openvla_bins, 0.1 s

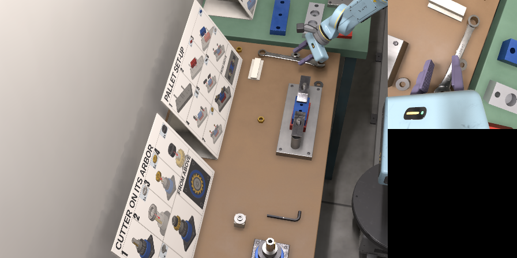R 349 -262 2088, -67 45 59, -29 -89 35, 37. Base. Camera 1617, -7 -58 -81

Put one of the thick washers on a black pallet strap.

127 125 130 122 122 119 149 128 128 128
